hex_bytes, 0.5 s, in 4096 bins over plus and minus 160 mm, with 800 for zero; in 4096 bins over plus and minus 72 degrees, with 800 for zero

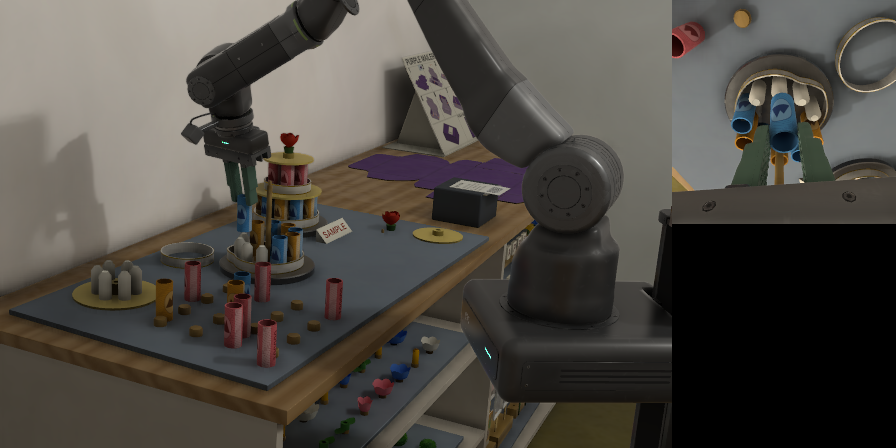R -135 441 1660, 14 97 18, -78 0 62, 24. Base. Camera 595, 1 28 96, 100 -5 0

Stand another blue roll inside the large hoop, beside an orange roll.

63C9C186983B7FE8EECFE800800800
